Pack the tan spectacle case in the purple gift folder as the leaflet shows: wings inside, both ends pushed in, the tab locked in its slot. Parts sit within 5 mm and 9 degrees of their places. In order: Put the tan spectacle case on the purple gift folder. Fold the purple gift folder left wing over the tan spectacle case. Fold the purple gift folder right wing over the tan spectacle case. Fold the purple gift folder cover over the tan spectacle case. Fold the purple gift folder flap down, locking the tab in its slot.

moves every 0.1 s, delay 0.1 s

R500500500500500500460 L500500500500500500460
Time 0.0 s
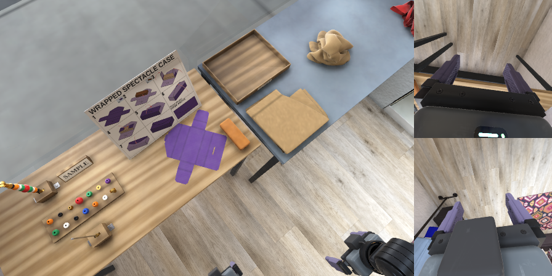C571 R600689229500600500579500561094e659644161 L514712205500600500421500439094e541645120

R495502513502500501460 L495496507503503503460
R486505534505499501460 L488491517507508507460
R480505549506498502500 L483486524509511509500
R479503552507499502500 L483484525510511509460
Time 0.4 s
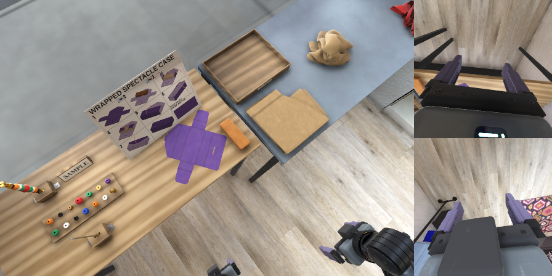C571 R595691241498600505578498562081e654646169 L509709212492599509415498447073e537644120

R480500550507499502460 L485484523510511510462
R481498551507499503463 L486483523510512510500
R480496551507499503500 L487482523509512510500
R480494550506499503500 L489482523508512511500
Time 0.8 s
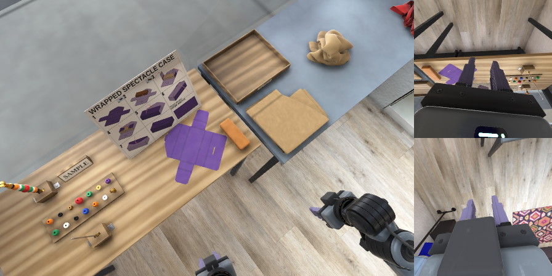C571 R586691263495599515577495563030e644647184 L503701222480595525408491462035e529643119

R480490550506499503500 L490482522508512511500
R479488550506499504500 L491481521509512511500
R480486549506499504500 L493480519508511511500
R480484547506499504500 L494480519508511511500
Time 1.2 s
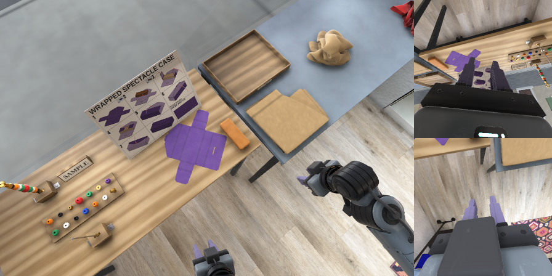C571 R577686285489597523577493564030e633643199 L499693231470586541405478477035e519640118

R480481547506499504500 L495480519507512511500
R480479545506499504500 L496480517507512511500
R480476545506499505500 L497479517507512512500
R480474544505499505500 L498479515507512512500
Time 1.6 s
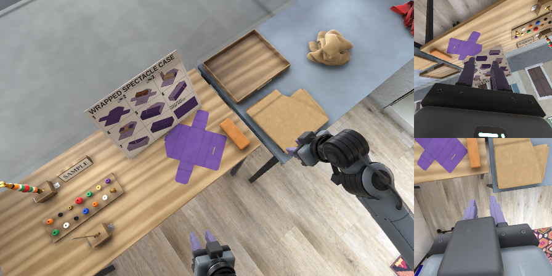C571 R568677306483593531576493564030e624636212 L497684239464575556408463491035e510636118

R479472542505499505500 L500479515507511512500
R479470540505499506500 L501480513506511512500
R480468538505498506500 L502479512506511512500
R479466536505498506500 L503479512506511512500
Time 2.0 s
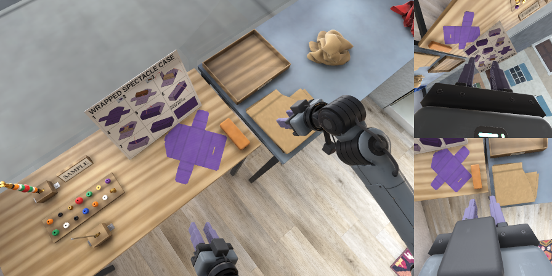C571 R558664324474589537575495566030e616626225 L497674245462562569415447502035e502632119

R479463534505498506500 L504480510506511513500
R479461533505498506500 L505480509506511513500
R479460530505498507500 L506480508506511513500
R479458528504498507500 L507480508506511513500
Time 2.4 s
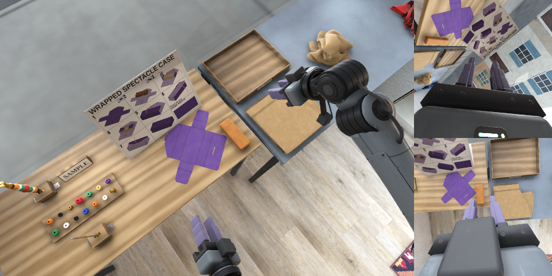C571 R549647339465583542574497568030e609612235 L500665249464548580429431510035e496627119

R479456525504497507500 L508481506506511514500
R479454523505497507500 L509481505507510514500
R484467515504498505500 L510482503506510513500
R493485506 L510482502506510513500
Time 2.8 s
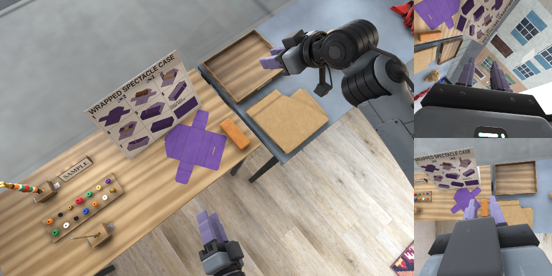C571 R540629348455577546571499570030e605598243 L504657252469533589447416513035e492624119

R499499500500500501500 L511483500506510514500e491492500
L512484498506510514500e491492499
L511483498507509514500e493493498
L512484497507509514500
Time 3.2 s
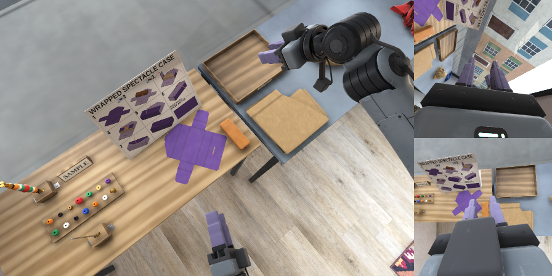C571 R540628348455577546571500570030e605597243 L509649251477519596468406511035e489621119

R500500500 L513485495506509514500
L513486493506509514500
L514486492507509514500
L514486491507508514500
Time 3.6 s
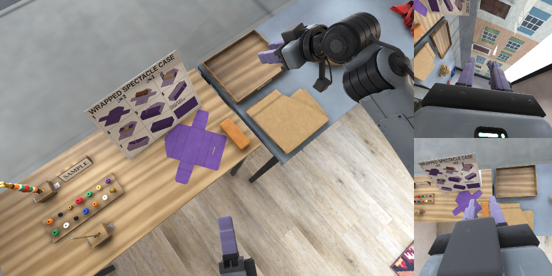C571 R540629348455577546571500570030e605597243 L515643248488506599490401505035e486619117

L510491493505506511500
L504497497
hold
hold
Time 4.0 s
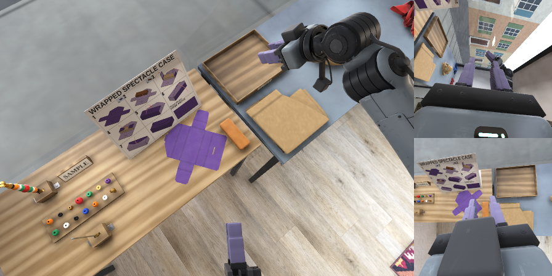C571 R540628348455577546571500570030e605597243 L517641246493500600500400500035e485618116

L500500500
B500496500
B500485500
B500471500
B500458500
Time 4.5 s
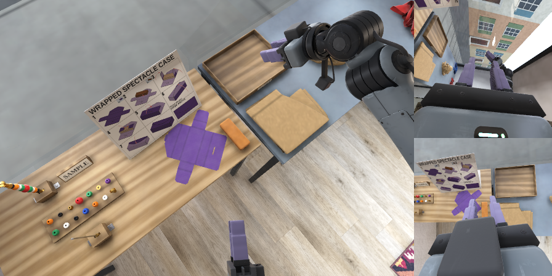C571 R545629352455577546571500570030e610597247 L522641250493501600500400501035e490618119

B500449500
B500443500
B499440500
B499442500
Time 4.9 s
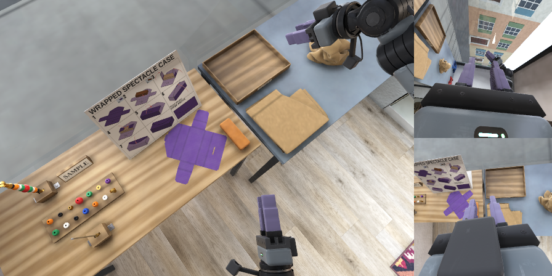C571 R564628367455577546571500570030e629597261 L541640265493500600500400500035e509618134

B500448500
B500457500
B500469500
B500483500
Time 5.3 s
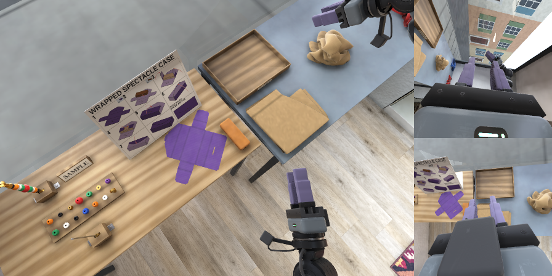C571 R580628379455577546571500570030e645597273 L557641277493500600500400500035e525618146

B500496503
B500501513
B500501527
B500500541
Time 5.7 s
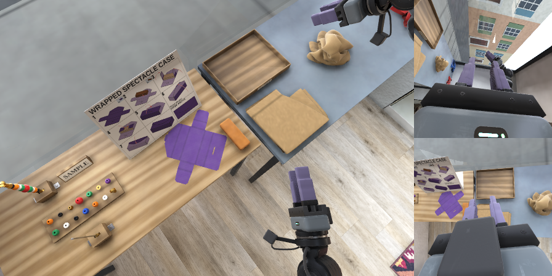C571 R572629377453577544568500573030e641597274 L553641274489501599500400500035e526618142

B500500553
B500500563
B500499569
B500499570
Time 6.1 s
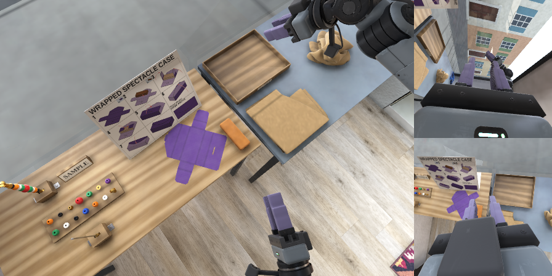C571 R533629360446577534553500585030e620597272 L534641256471501596500400501035e532618121

B500500568
B500500564
B500500557
B500500545
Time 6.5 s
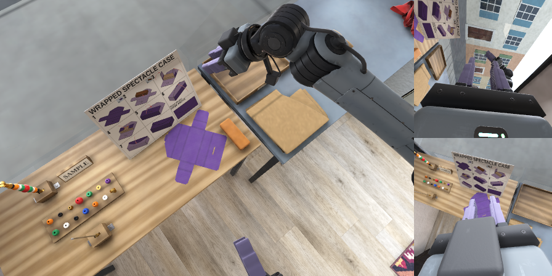C571 R497629335440577523536500593030e599597265 L518641233453501588500400501035e542618100

B500500531
B500500517
hold
hold
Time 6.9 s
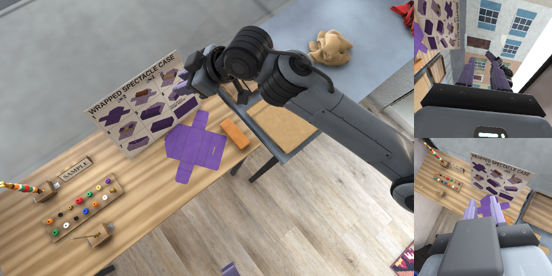C571 R486629325439577519530500595030e593597262 L513641224447501585500400500035e546618094

hold
hold
hold
R500501500 L500501500
R500504500e500504500 L500504500e500504500
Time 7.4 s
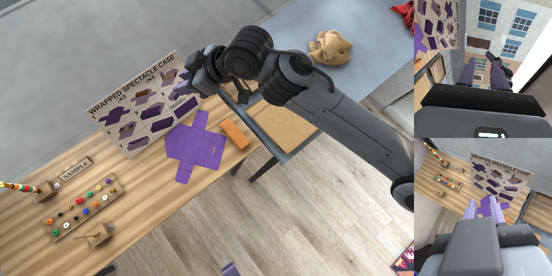C571 R486629325439577519530500595030e593597263 L514641225447500585500400500035e546618094

R500510500e500510500 L500509500e500510500
R500515500e500515500 L500515500e500515500
R500518500e500518500 L500518500e500518500
R500521500e500520500 L500522500e501520500
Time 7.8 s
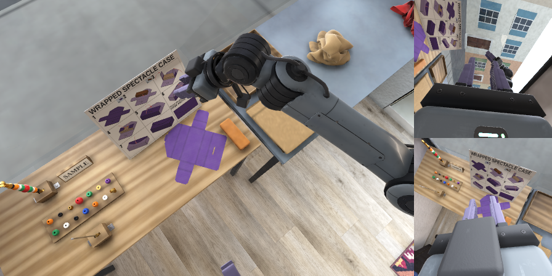C571 R486635325439577519530500595030e593603263 L513647225447501585500400500035e546624094

R500524500e501521500 L500525500e501522501
R500524500e500521500 L500524500e501522501
R500521500e500521500 L500520500e500521500
R500521500e500521500 L500521500e500521500
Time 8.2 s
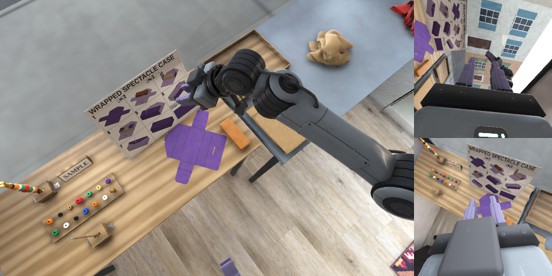C571 R486645325439577519530500595030e593612263 L514657225447500585500400500035e547633094

R500520500e500521500 L500520500e500520500
R500520500e500521500 L500520500e500520500
R500521500e500521500 L500520500e500520500
R500520500e500520500 L500520500e500520500
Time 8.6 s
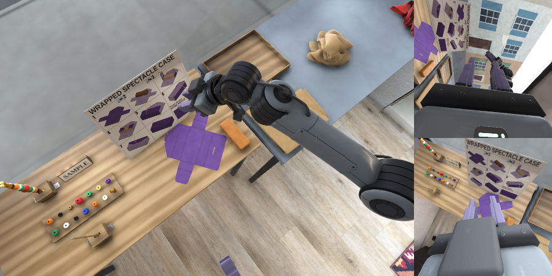C571 R486654325439577519530500595030e593622263 L514666225447500585500400500035e547643094

R500521500e500520500 L500520500e500520500
R500519500e500520500 L500520500e500520500
R500520500e500520500 L500521500e500520500
R500520500e500520500 L500519500e500520500
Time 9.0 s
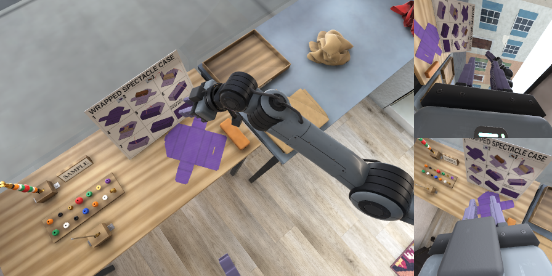C571 R486663325439577519530500595030e593630263 L514675225447500585500400500035e547651095

R500520500e500520500 L500519500e500520500
R500520500e500520500 L500520500e500520500
R500520500e500520500 L500521500e500520500
R500519500e500520500 L500520500e500520500
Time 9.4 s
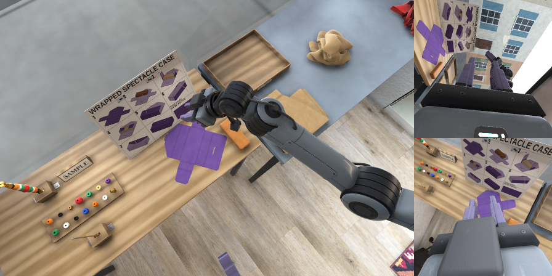C571 R486672325439577519530500595030e593639263 L514684225447501585500400500035e547660095

R500519500e500520500 L500519500e500520500
R500520500e500520500 L500519500e500520500
R500520500e500520500 L500519500e500520500
R500520500e500520500 L500520500e500520500
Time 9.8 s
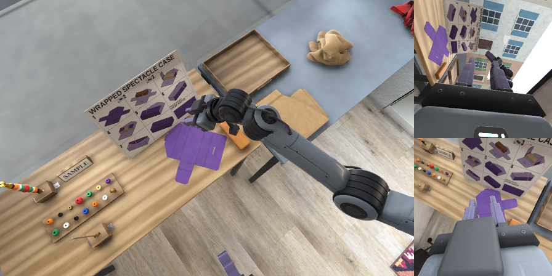C571 R486681325439577519530500595030e593648263 L514693225447500585500400500035e547669094

R500518500e500520500 L500519500e499519500
R500515500e499519500 L500515500e498518499
R500510500e499515500 L500510500e498514498
R500505500 L500505500
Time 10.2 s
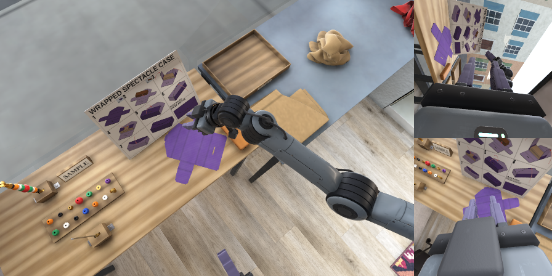C571 R486688325439577519530500595030e593656263 L514700225447501585500400500035e546677094

hold
hold
R500501500
hold
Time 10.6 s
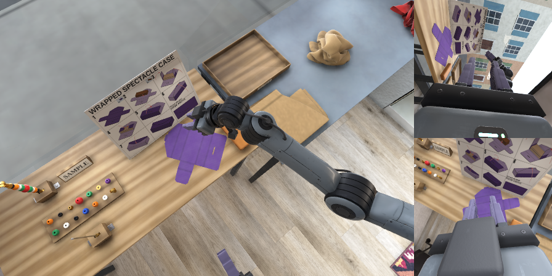C571 R486688325439577519530500595030e593657263 L514700225447500585500400500035e546677094

hold
R500501500 L500502500
R500505500e500505500 L500505500e500505500
R500511500e500511500 L500510500e500511500
R500515500e500516500 L500515500e500516499
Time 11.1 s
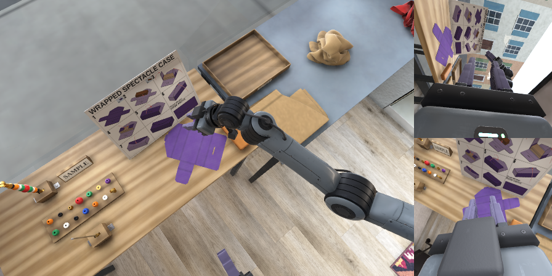C571 R486690325439577519530500595030e593659263 L514702225447500585500400500035e546680094

R500518500e500519500 L500519500e500519500
R500523500e500521500 L500523500e500521500
R500527500e501522500 L500526500e502523501
R500525500e501522500 L500525500e502522501
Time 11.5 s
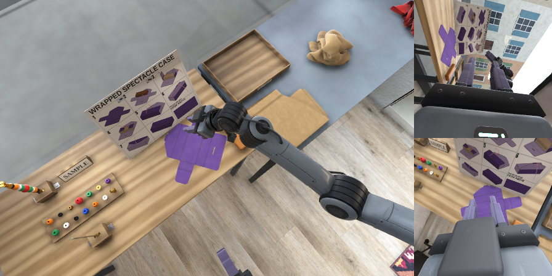C571 R486699325439577519530500595030e593668263 L514711225447501585500400500035e547689094

R500522500e500521500 L500522500e500521500
R500520500e500521500 L500520500e499520500
R500520500e500521500 L500520500e500520500
R500521500e500521500 L500521500e501521500
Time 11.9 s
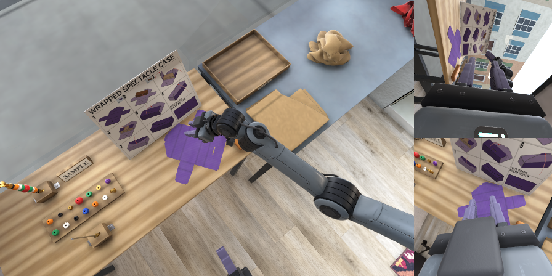C571 R486708325439577519530500595030e593677263 L514721225447500585500400500035e547698095

R500521500e500521500 L500521500e500521500
R500521500e500521500 L500520500e500521500
R500521500e500521500 L499521500e500521500
R500520500e500521500 L500521500e500520500
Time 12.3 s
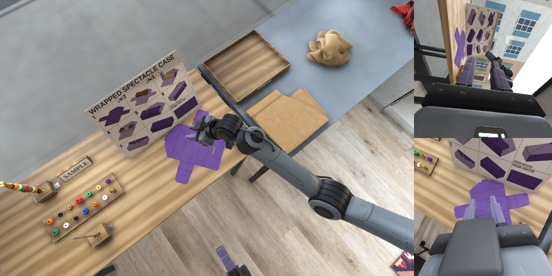C571 R486718326439577519530500595030e593686263 L514730225447500585500400500035e547707095

R500520500e500521500 L500520500e500520500
R500521500e500521500 L500520500e500521500
R500521500e500521500 L500521500e500521500
R500521500e500521500 L500521500e500521500
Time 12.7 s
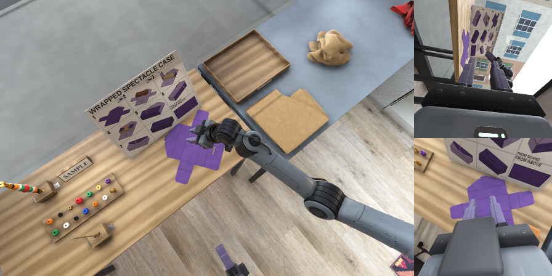C571 R486727326439577519530500595030e593696263 L514739225447500585500400500035e547717095

R500521500e500521500 L500521500e500521500
R500521500e500521500 L500521500e500521500
R500520500e500521500 L500521500e500520500
R500520500e500521500 L500520500e500520500
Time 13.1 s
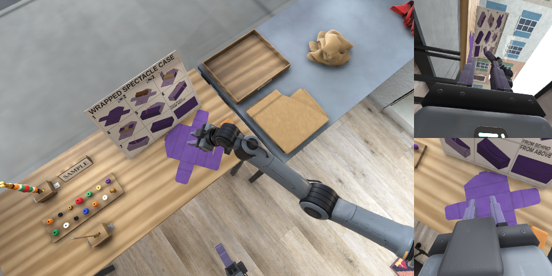C571 R486737326439577519530500595030e593705263 L514749225447500585500400500035e547726095

R500520500e500521500 L500519500e500520499
R500519500e500521500 L500519500e500520499
R500516500e499520500 L500517500e499519499
R500512500e499516500 L500512500e498515499
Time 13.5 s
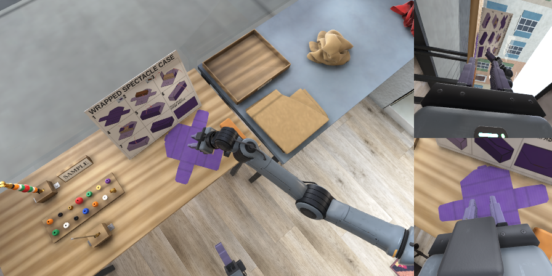C571 R486745325439577519530500595030e593714263 L514757225447501585500400500035e546735094

R500506500e500508500 L500506500e499508499
hold
hold
hold
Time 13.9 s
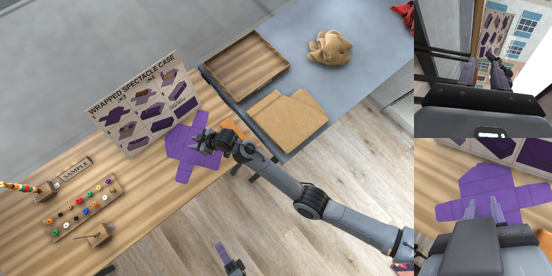C571 R486747326439577519530500595030e593716263 L514759225447500585500400500035e546737094

hold
R500501500
R500508500
R500527500
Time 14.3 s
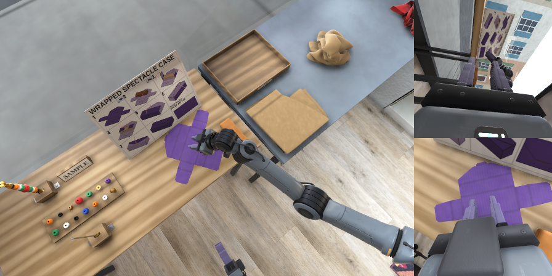C571 R486748326439577519530500595030e593716263 L514759225447500585500400500035e546737094

R501540499
R501537499
R501524499
R501510498
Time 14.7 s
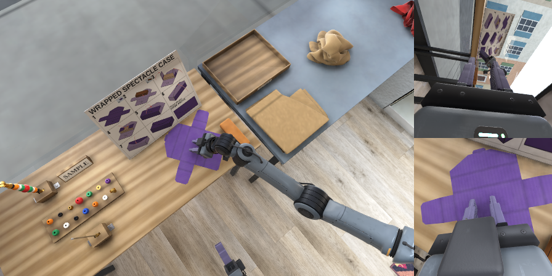C571 R487762325439576519530500595030e595718263 L514759225447501585500400500035e546737094

R505509492
R511509480
R517509469
R520509465499499498500
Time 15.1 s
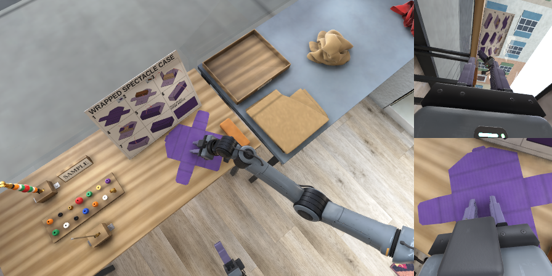C571 R489761321438576520530500595030e598729256 L513759226447500585500400500035e546737094

R520509465
R519509466 L501501498
R519509466
R519509465
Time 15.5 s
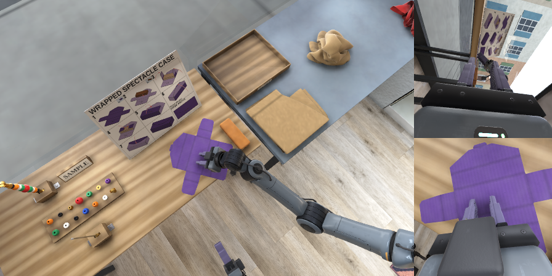C571 R496761308438576520530500595030e605742246 L513759225447500585500400500035e546737094

R520509465
R519509465
R517502471
R510484482
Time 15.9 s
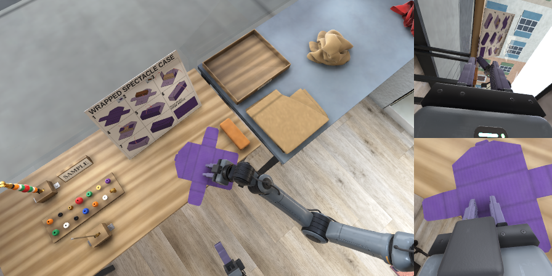C571 R504761295438576520530500595030e612750239 L513759225447500585500400500035e546737094

R503471493
R499477501
hold
hold
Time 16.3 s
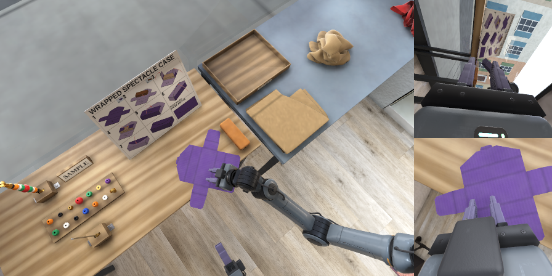C571 R505753293439577519530500595030e610748239 L513759225447500585500400500035e546737094

hold
hold
R503495511499506498540 L504500515500495500489
R508491522497512495540 L509499530500490500500
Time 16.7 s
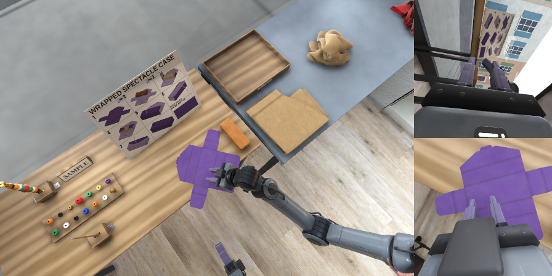C571 R506754293439577519531500595030e610747241 L513760225446501584500400501035e547738097

R511489529497515494540 L513499538500489500500
R511489529497515494540 L513500538500488500500
R509490525496514494540 L511500534500488500500
R508490523496514494500 L510500530500489500500e522510551
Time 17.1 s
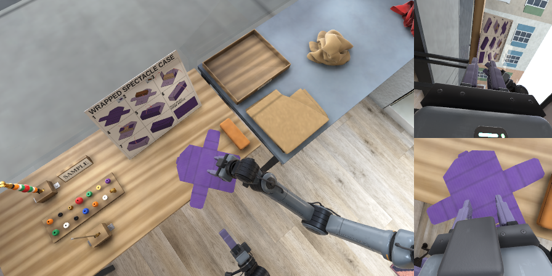C571 R510749305452583527551501586067e608742252 L519759241433500574500400500024e556747119

R509490525497514494500 L506500519500493500500
R509491524497513494500 L502499507
R505494513498509496500
R501498503
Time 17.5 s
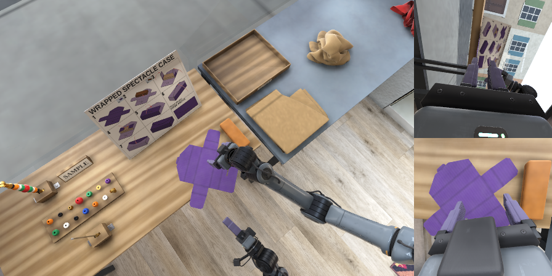C571 R514745315465588532567500574085e605735260 L521759248427500568500400500024e559748127

R501501499500500500500
R501501500
hold
hold
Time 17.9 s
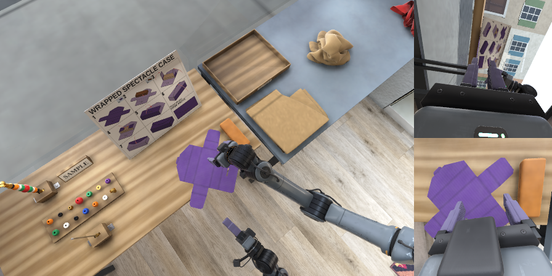C571 R514745315466588532568500573085e606735260 L521759248427500568500400500024e559748127

B500500495
B500500480
B500500463
B500500452
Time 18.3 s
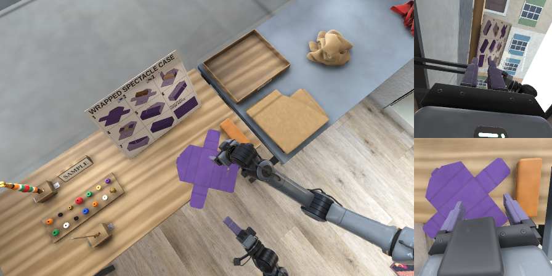C571 R520745320467588533571500571085e611735262 L524759252430500571500400500024e557748132

B500500454
B500500466
B500500485
hold
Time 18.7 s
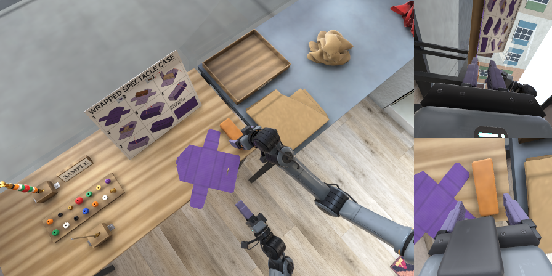C571 R540745334471588537579500562085e622735265 L537759266439500579500400500024e555748141

hold
hold
L501500501
hold
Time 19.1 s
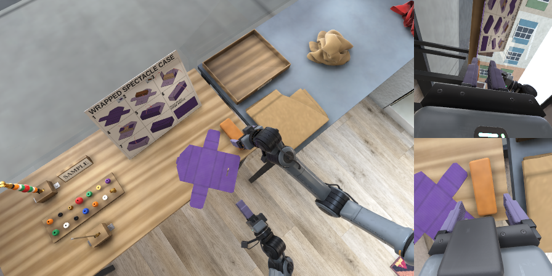C571 R539745333471588537579500562085e622735265 L536759266439500579500400500024e555748141

hold
hold
R496516505 L488509517
R493530511 L476517534
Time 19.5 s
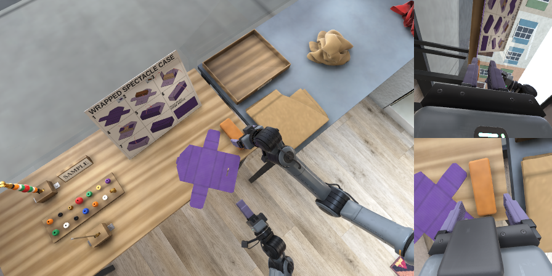C571 R539745334471588537579500562085e621735265 L535760266439500579500400500024e556748143

R492532513500499500500 L474512538
R492526512 L478504530
R493522508 L487501516
R495517505 L496501504
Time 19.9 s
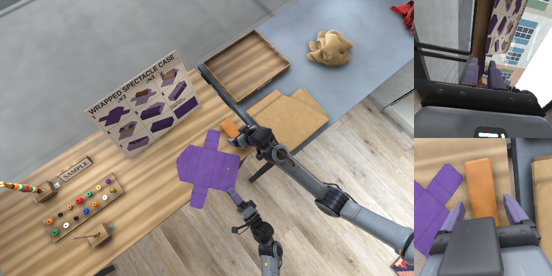C571 R536759339471589536578500563085e620734265 L525764281439500579500400500024e559745154

R498510503
hold
hold
R500499500500500500460 L500500500500500500476
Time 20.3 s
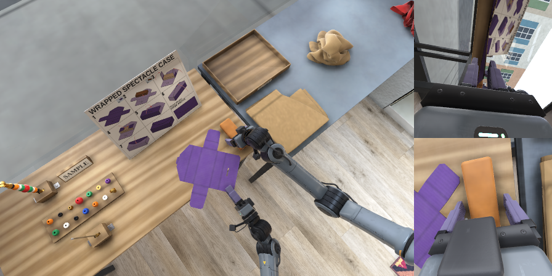C571 R535762340471588537578500563085e620733265 L525764281439500579500400500024e559745154

R500500499500500500460 L500500500
R500500499500500500460
R500500500
R500500501500500500460
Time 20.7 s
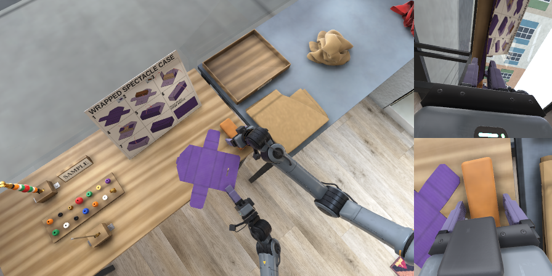C571 R535762340471588537578500563068e620733265 L525764281439500579500400500024e559745154

R500500500500500500460
R500500500500500500490
R500500500500500500490
R500500500500500500490
